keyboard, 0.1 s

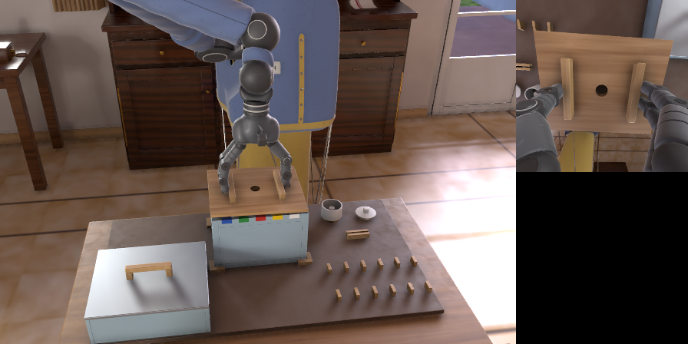R -12 691 1073, -2 100 -8, -99 -3 -12, 128, tips 0 -76 177, 15 74 179, -15 74 178. Base. Camera 893, 0 53 85, 100 1 0

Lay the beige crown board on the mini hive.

> d2 s1 x15
